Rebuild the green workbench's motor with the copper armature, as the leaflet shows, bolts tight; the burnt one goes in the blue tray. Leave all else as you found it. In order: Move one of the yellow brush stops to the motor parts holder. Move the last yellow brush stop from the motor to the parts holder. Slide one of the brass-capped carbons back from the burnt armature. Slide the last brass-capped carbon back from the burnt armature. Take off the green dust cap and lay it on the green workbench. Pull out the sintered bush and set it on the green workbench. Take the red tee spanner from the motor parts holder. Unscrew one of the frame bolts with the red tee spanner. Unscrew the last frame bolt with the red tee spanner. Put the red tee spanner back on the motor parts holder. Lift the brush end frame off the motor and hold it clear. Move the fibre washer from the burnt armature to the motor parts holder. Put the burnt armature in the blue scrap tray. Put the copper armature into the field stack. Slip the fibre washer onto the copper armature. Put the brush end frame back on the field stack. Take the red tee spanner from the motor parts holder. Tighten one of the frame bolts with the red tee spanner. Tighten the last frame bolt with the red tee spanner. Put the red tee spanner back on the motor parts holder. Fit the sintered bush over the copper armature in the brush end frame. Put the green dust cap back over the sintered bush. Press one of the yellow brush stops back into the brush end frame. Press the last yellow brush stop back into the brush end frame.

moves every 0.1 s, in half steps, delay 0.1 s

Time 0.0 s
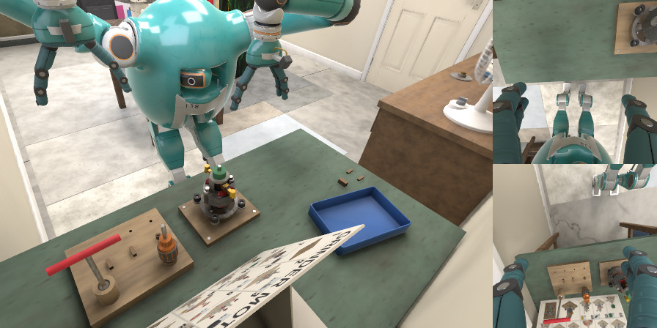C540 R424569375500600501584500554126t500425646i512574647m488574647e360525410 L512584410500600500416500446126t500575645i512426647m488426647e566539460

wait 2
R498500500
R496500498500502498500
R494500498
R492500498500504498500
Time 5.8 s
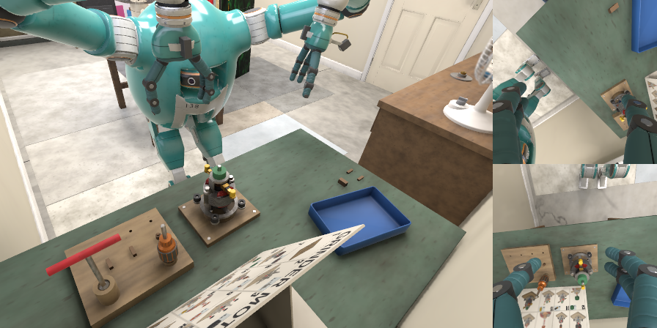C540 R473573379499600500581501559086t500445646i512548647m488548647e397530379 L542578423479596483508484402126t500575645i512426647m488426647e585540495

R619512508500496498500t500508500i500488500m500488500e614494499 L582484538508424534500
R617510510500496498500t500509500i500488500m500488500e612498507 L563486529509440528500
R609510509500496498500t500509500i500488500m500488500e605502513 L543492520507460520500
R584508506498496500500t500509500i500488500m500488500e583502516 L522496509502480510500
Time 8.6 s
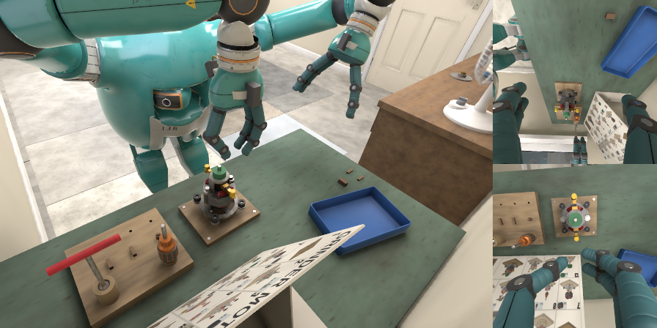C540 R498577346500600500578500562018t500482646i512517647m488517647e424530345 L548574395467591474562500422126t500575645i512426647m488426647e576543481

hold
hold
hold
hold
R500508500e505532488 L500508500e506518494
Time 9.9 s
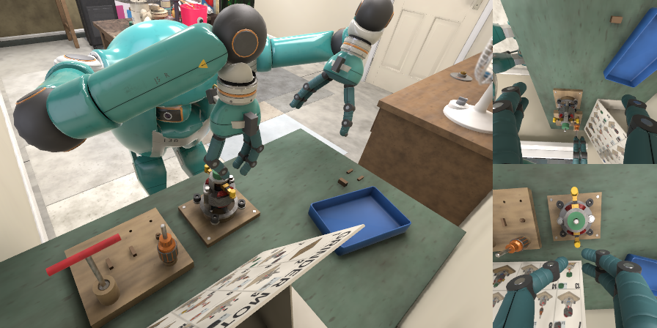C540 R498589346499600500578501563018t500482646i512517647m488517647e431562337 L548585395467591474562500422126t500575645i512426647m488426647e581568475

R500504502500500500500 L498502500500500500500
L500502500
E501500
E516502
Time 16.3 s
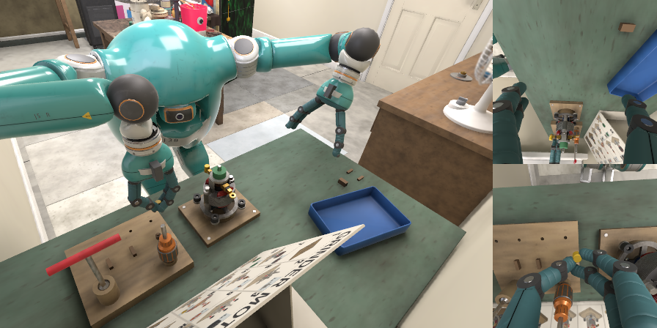C540 R459615343501600500578499563000t500493645i512514647m488501643e384562334 L548602396467590473563500422126t500575645i512426647m488426647e581571482

R487520500
hold
hold
R501510498504500499500
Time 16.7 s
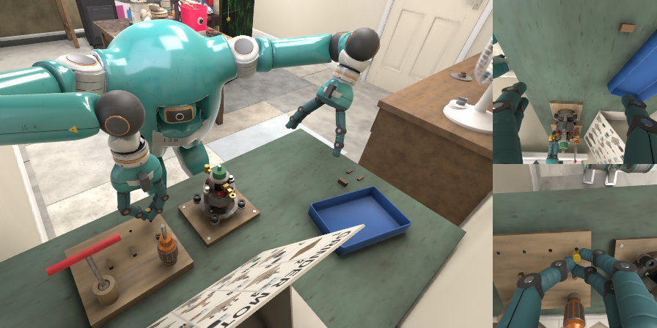C540 R454620343500600501577499563000t500493645i512513647m488501644e379564335 L548602396467590473563500422126t500575645i512426647m488426647e581571482

R501520498510500497500
R499520497
R501514498503500499500
R502512501
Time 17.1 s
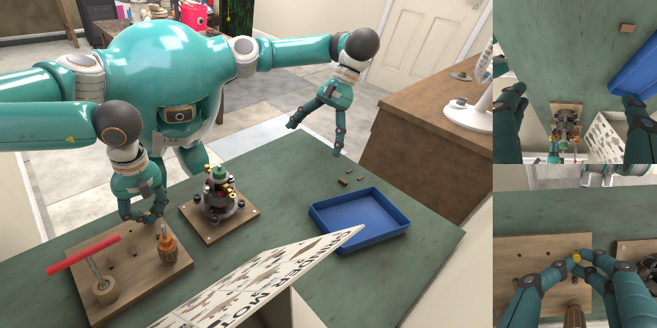C540 R454623343502600505577496563000t500493645i512513647m488501644e378566335 L548602396467590473563500422126t500575645i512426647m488426647e581571482

R500508500
R500504500
hold
R500500500
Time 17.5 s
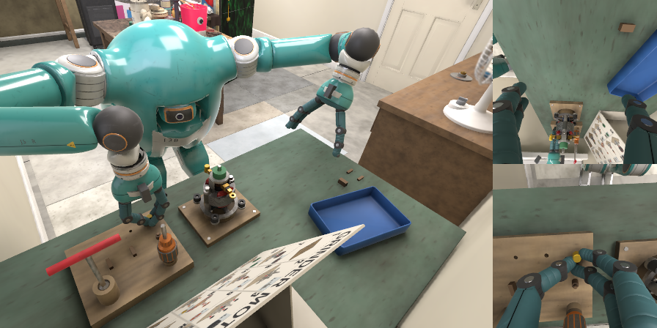C540 R455625343502600505577495563000t500493645i512513647m488501644e378566335 L548602396467590473563500422126t500575645i512426647m488426647e581571482

hold
Rt500506498i500490496
Rt500502499i500496499m500499500
Rt500499500i500501500m500501500
Rt500498500i500502500m500503500
Rt500497500i500503500m500504500
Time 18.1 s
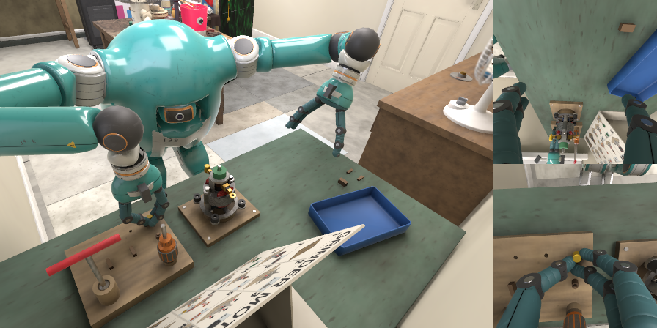C540 R455625343502600505577495563000t500492646i512515647m488501644e378566335 L548602396467590473563500422126t500575645i512426647m488426647e581571482

Rt500496499i500504499m500505500
Rt500491500i500506500m500511502
Rt500493500i500503499m500511502
Ri500499500m500510502
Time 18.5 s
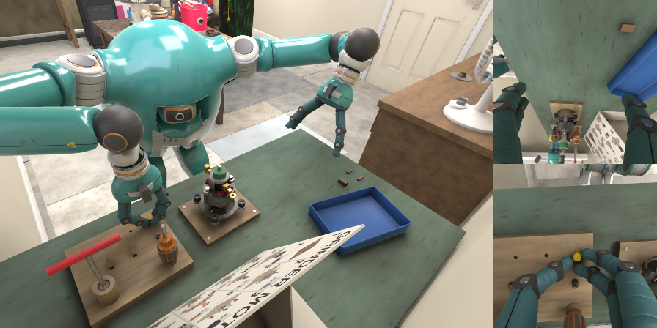C540 R455625343502600505577495563008t500487645i512519647m488507644e378566335 L548602396467590473563500422126t500575645i512426647m488426647e581571482

Ri500497500
R500498500i500497500
R500482500
R500466500500502500500
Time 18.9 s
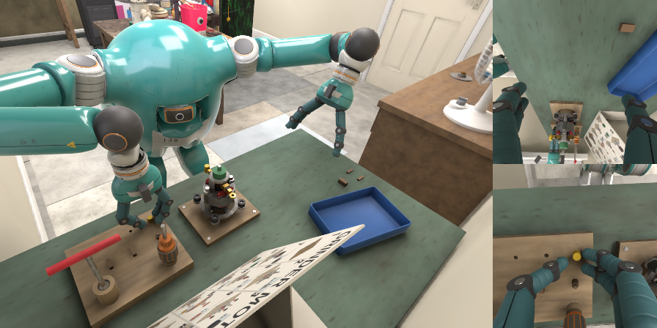C540 R454625343502600505577495563017t500482645i512518647m488516646e378566335 L548602396467590473563500422126t500575645i512426647m488426647e581571482

R504462506502516501500
R511468510501534503500
R520472517501560503500
R526474524501584504500
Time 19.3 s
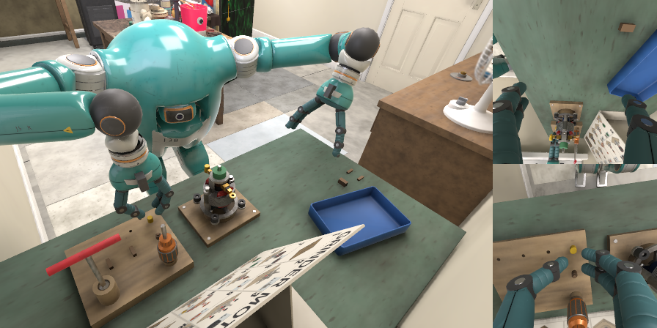C540 R456617344502600505585496553017t500482645i512517647m488516646e380564335 L548602396467590473563500422126t500575645i512426647m488426647e581571482

R531474527501598504500e539478496
R533474528501606504500e539472498
R535472529501608504500e540472499
R534470531501608504500e542470501
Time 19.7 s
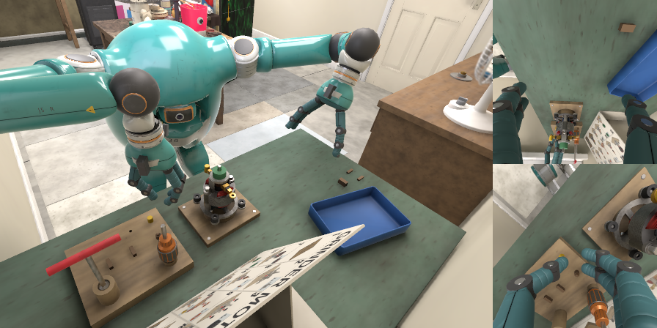C540 R462611349502600504599499485017t500482645i512517647m488516646e387559334 L548602396467590473563500422126t500575645i512426647m488426647e581571481

R532472530501610503500
R533472528501610503500
R535470529501610503500
R534472531501610503500e540462512
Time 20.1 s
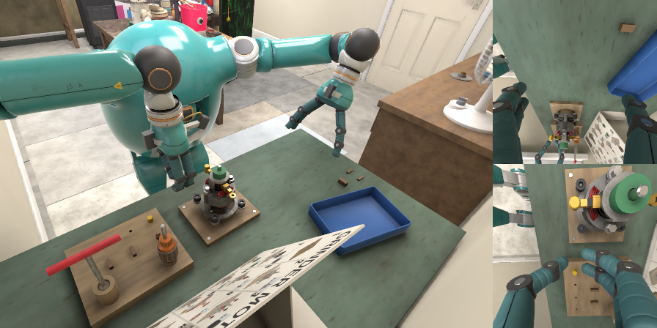C540 R469605356501600502556501417017t500482645i512517647m488516646e397553335 L548602396467590473563500422126t500575645i512426647m488426647e581571481

R532472530499608502500e537460515
R533470528499608502500e539460517
R532472530499606502500e536462519
R531474527500600500500e533464520
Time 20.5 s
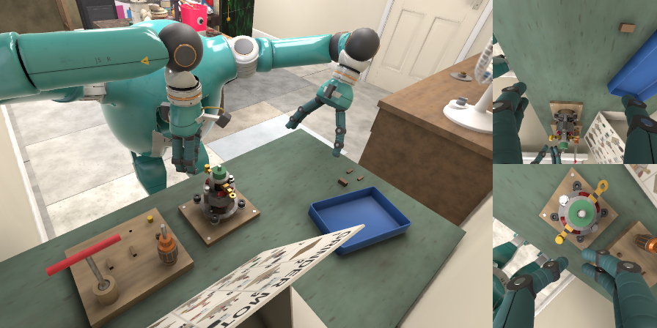C540 R477599362500600501477501403017t500482645i512517647m488516646e405545338 L548602396467590473563500422126t500575645i512426647m488426647e581571482

R525480521500580500500e526472517
R516486514500556500500e516478514
R508494507500530500500
hold
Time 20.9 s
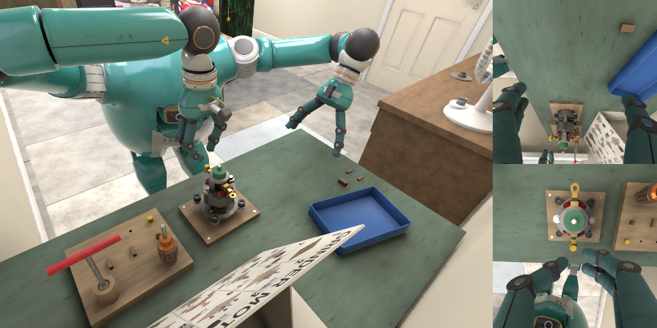C540 R482594367500600500425500433017t500482645i512517647m488516646e411538341 L548602396467590473563500422126t500575645i512426647m488426647e581571481

hold
R500518500
R501534503
R502540501
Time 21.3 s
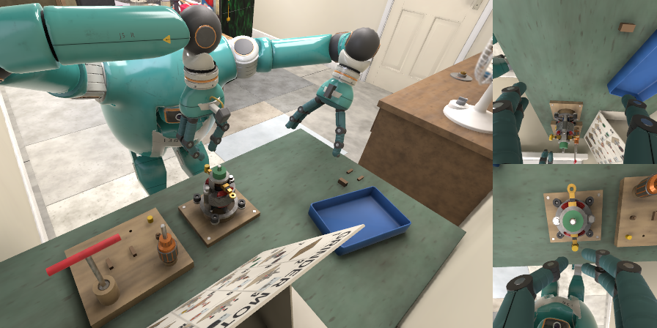C540 R482595367500600500423500437017t500482645i512517647m488516646e412539341 L548602396467590473563500422126t500575645i512426647m488426647e581571481

R500538500
R500532500
R500524500
R500514500
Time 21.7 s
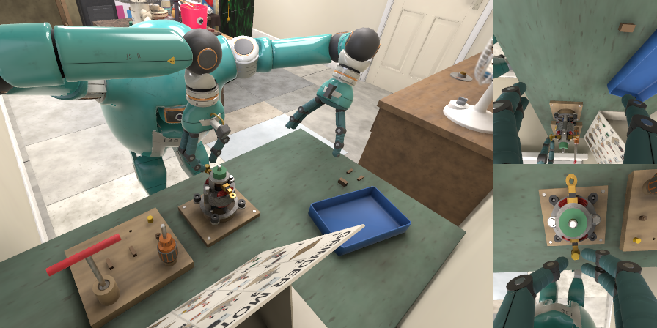C540 R483603367500600500423500437017t500482645i512517647m488516646e413542340 L548602396467590473563500422126t500575645i512426647m488426647e581571482

hold
hold
hold
Rt500505500i500495500m500496500
hold
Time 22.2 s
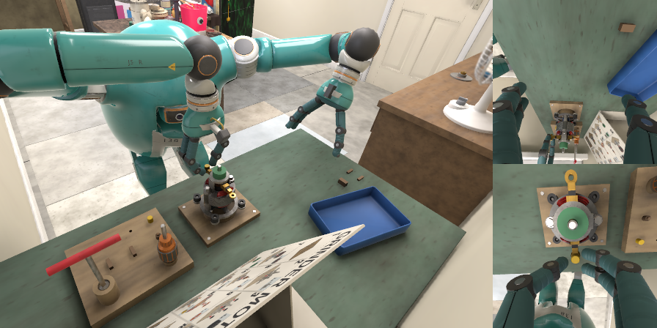C540 R482605367500600500423500437017t500482645i512517647m488516646e413543339 L548602396467590473563500422126t500575645i512426647m488426647e581571482

Rt500505500i500495500
Rt500505500i500494500m500496500
Rt500505500i500494500m500496500
Rt500501500i500499499m500496500
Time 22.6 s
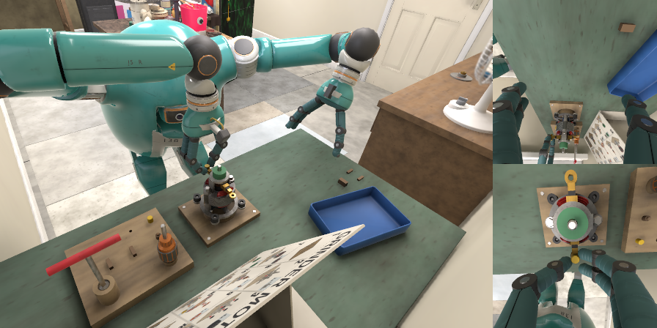C540 R482605367500600500423500437007t500488646i512512647m488512646e413543339 L548602396467590473563500422126t500575645i512426647m488426647e581571482

Rt500499500i500500499m500496500
Rm500496501
Rm500496500
Rt500506498i500495499m500498499
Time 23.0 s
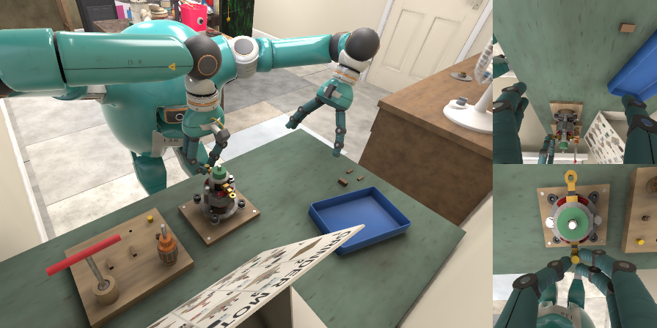C540 R482605367500600500423500437005t500487646i512513647m488507647e413543339 L548602396467590473563500422126t500575645i512426647m488426647e581571482

Rt500515493i500489495m500492495
Ri500488495
Rt500512494
Ri500486495m500496499
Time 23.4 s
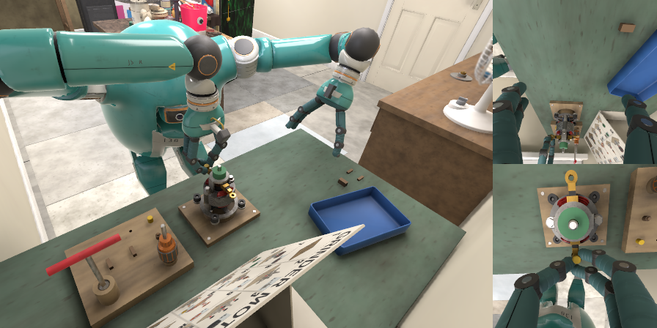C540 R483605367500600500423500436000t500492644i512512647m488501643e413543339 L548602396467590473563500422126t500575645i512426647m488426647e581571482

Rt500511495
Rt500512495i500485494m500496499
Rm500496498
R500498500t500513494m500495498
R500494500t500514493i500484493m500495497
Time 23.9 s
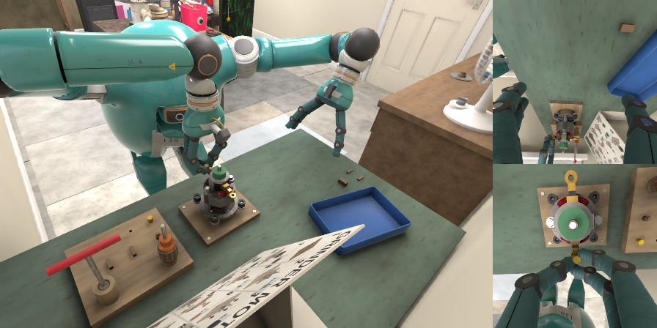C540 R483605367500600500423500436000t500492645i512512647m488500644e413543339 L548602396467590473563500422126t500575645i512426647m488426647e581571482

R500488500i500483493
R500480500t500515493m500495497
R500474500i500482492
R500466500
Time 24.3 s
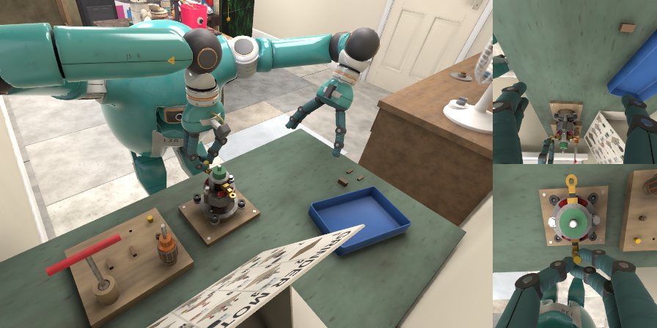C540 R483602367500600500423500436000t500492644i512513647m488500643e413542340 L548602396467590473563500422126t500575645i512426647m488426647e581571481

R500472500
R500486500
hold
hold
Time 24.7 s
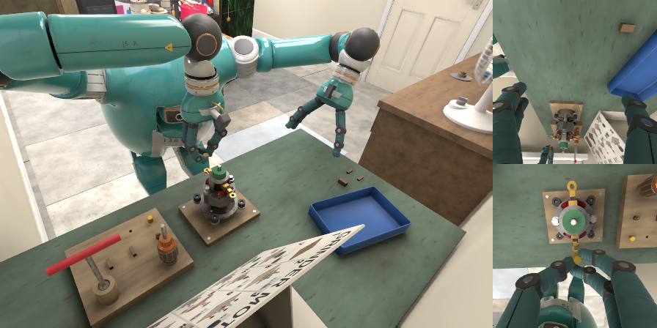C540 R483597367500600500423500437000t500492644i512513647m488500643e412540341 L548602396467590473563500422126t500575645i512426647m488426647e581571482

hold
R483498488t500511495i500485494m500497499
R463500473t500509496i500487494m500499499
R446516461t500507497i500488495m500499500e436510491
R434534452t500506497m500501500
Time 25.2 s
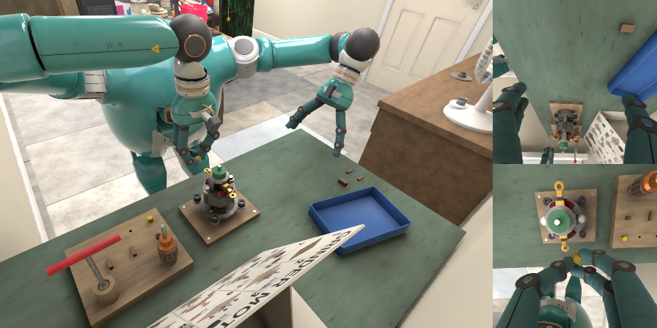C540 R477597363500600500423500437000t500492645i512513647m488500643e408541340 L548602396467590473563500422126t500575645i512426647m488426647e581571482

R426546445t500505498
R421550440
R421550440t500505498
R422548442i500489496
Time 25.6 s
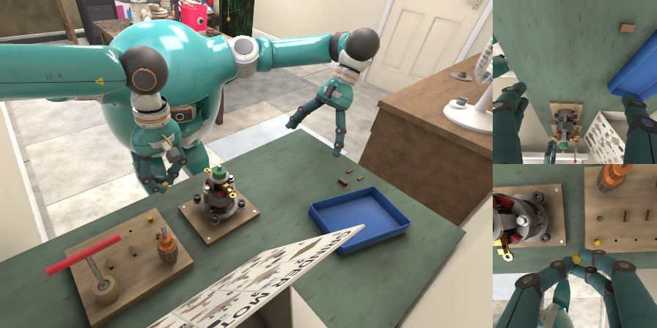C540 R461607351500600500423501436000t500491645i512512647m488501644e389547338 L548602396467590473563500422126t500575645i512426647m488426647e581571482

R428544446t500505498m500501501
R438540454497502501500i500490496
R458534469
R476528483
